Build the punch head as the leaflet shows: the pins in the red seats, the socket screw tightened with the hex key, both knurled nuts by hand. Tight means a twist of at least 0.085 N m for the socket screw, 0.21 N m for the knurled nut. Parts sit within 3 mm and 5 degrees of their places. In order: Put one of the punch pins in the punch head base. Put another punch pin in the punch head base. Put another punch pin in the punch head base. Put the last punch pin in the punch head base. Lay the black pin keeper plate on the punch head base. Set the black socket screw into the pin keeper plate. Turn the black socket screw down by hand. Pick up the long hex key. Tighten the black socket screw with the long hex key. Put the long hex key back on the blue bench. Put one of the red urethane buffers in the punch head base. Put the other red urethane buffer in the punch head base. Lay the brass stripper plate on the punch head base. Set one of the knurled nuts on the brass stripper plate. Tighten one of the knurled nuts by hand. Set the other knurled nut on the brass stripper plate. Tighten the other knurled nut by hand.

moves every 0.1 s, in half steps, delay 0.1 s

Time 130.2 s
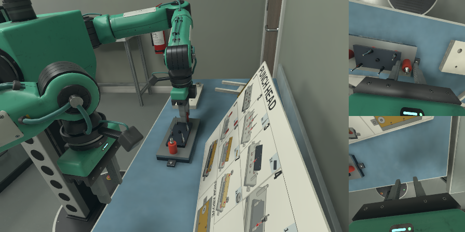C532 R459582318500600500473500404034e379535272 L497605407500600500527500596035e500533499

L517454514498496499500
L535458530500488500540
L560464546500474500540
L577474558500462500535
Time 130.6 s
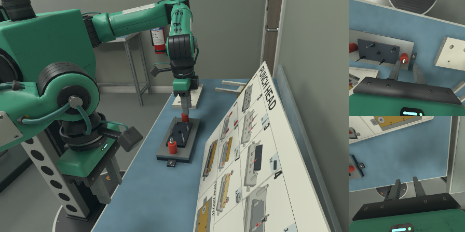C532 R459583318500600500473500404034e379535272 L501597410500600500523500597041e500528502

L584484564500454500500e490492549
L586486566500452500500e491496542
L586490566500452500500e490496539
L586492566498454499500
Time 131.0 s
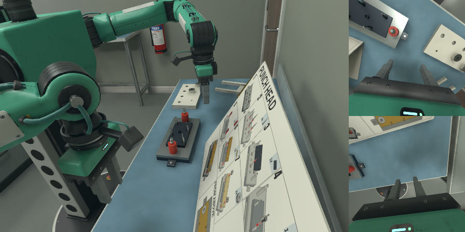C532 R459583318500600500473500404034e379535272 L519593422500600500493500600076e498527513

L588498567500454497500
L589500565501452498500
L587502564501452498500
L587504564501452498500
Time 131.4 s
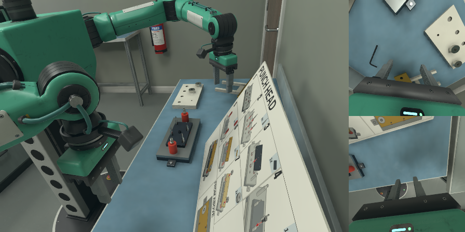C532 R459582318500600500473500404034e379535272 L537592435500600500459500591076e497528519

L586508566500454500500e500508500
L584512564500454500500e505506488
L584518561500454497500
L578528556500458497500
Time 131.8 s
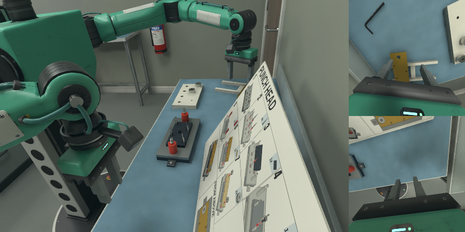C532 R459582318500600500473500404034e379535272 L556594448499600500431500572076e496529520

L559534545501470498500
L539534531501484498500
L518526516
L506516505
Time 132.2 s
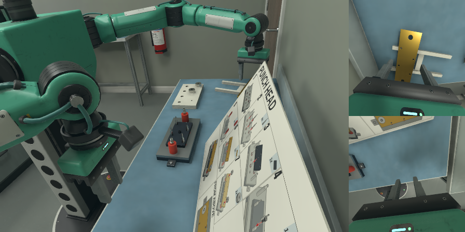C532 R460582318500600500473500404034e379535272 L570601458500600500416500555076e498534517

L499508502
L499504502500498500500
L499502502
hold
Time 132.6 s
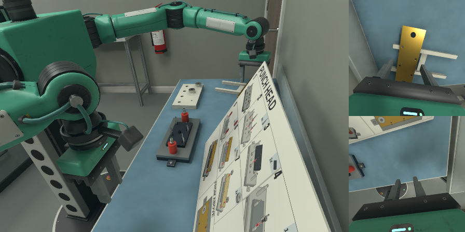C532 R459582318500600500473500404034e379535272 L571604458500600500416500554076e498535516

hold
hold
L496508505500502500500
L495518506
L496526505500502500500
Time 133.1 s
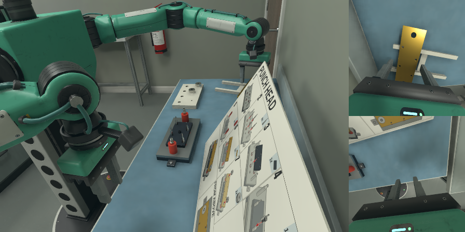C532 R459582318500600500473500404034e379535272 L571605458500600500416500554076e498536516

L497526503
L497520500
L499510502
L499502502
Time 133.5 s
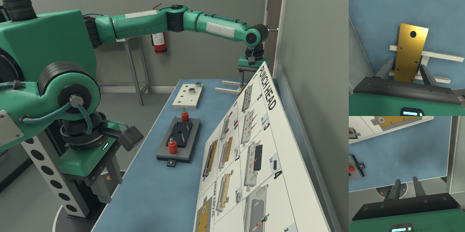C532 R459582318500600500473500404034e379535272 L570610459500600500416500555076e498539516

hold
L496498502500500500464
hold
hold
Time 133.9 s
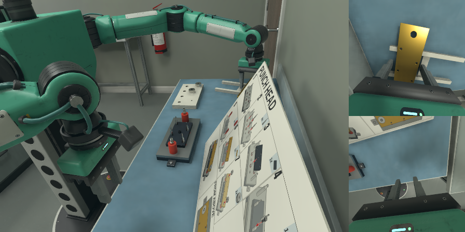C532 R459582318500600500473500404034e379535272 L570611459500600500416500555074e498539516

L499498502
hold
hold
L497480500e502486494
L491462495
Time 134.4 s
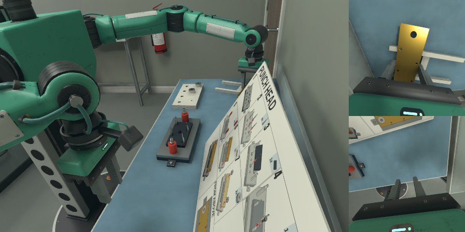C532 R459582318500600500473500404034e379535272 L570611459500600500416500555060e498539516

L471444475498498499500
L447434455498496499500
L430438437498494499500
L424452432500492500500e501472493
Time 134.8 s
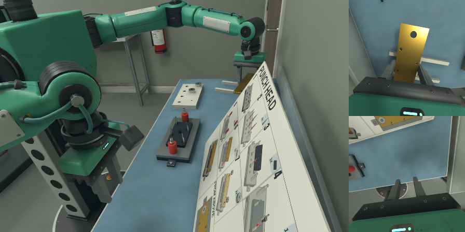C532 R459582318500600500473500404034e379535272 L563601452501600500415501553060e497534518

L421466430500490500500e502478488
L420468427500490500500e504480480
L419470426499490502500e505484475
L418474427499490502500e506486471
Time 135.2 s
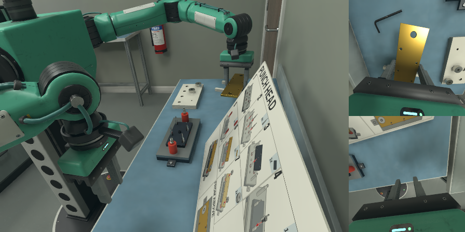C532 R460583318500600500473500404034e379535272 L547595438501600500412501547060e497528517

L418476427500492500500e507484464
L418478427500492500500e507486461
L416480426500490500500e508486454
L418482427498490499500e508488451
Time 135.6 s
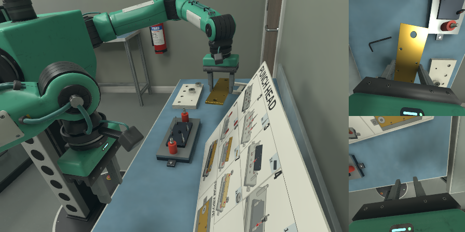C532 R459582318500600500473500404034e379535272 L530591422500600500408501540060e498525511

L419484428498492499500e507492448
L419486428499492502500e507492440
L418490427499490502500e505492436
L419492428500490500500e503494432
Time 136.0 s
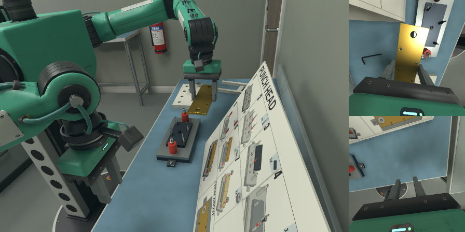C532 R459582318500600500473500404034e379535272 L513589407500600499406501534060e499523501

L421494430498492499500e502496430
L425498434498494499500e499496433
L436504448500496500500e498502441
L455508464500498500500e498506456
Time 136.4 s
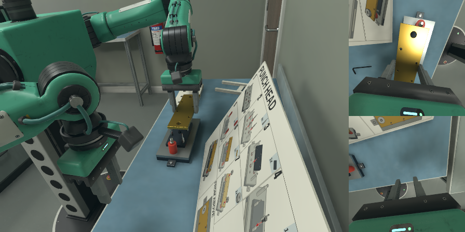C532 R459583318500600500473500404034e379535272 L496590392501600499404501528060e499521487

L476506482e500508476
L490506494e500508487
L494502500e501508496
Le500502494
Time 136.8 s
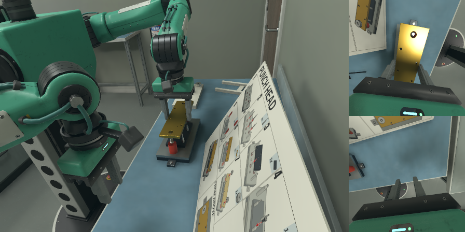C532 R460582318500600500473500404034e379535272 L492592388501600499404501527060e499522481

L499494502
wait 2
L497494503
hold
L497496503
L496498505499500502500
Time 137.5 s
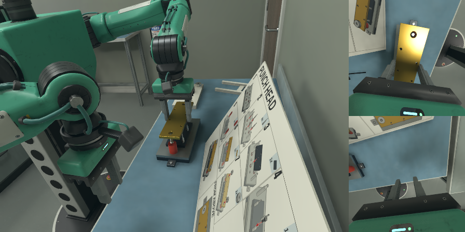C532 R459582318500600500473500404034e379535272 L492593388501600499404501527060e499523480

L496500505
L497500503
L497500503502498501500
L497502503
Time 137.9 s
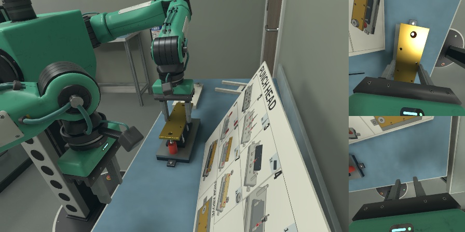C532 R459582318500600500473500404034e379535272 L491594388500600498404500528060e499524481

L497504503500500500500
L497506503
L499506504
L500506503
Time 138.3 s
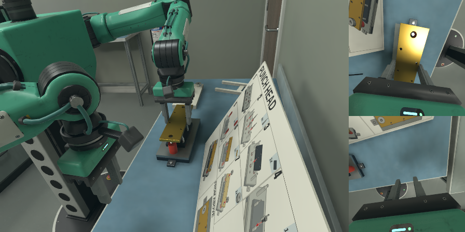C532 R459583318500600500473500404034e379535272 L491596388500600499404500527060e499525481

L499504502
L497504500
L497504503
L497506503
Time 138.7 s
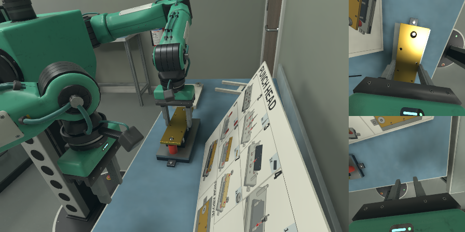C532 R459582318500600500473500404034e379535272 L491598388500600499404500527060e500526480

L497504503
L497508503
hold
hold
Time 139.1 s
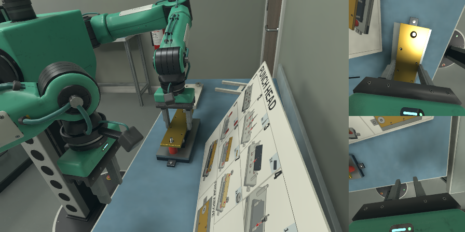C532 R459582318500600500473500404034e379535272 L491600388500600499404500527060e500528480

hold
L499494502
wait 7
L497498503500500500510
hold
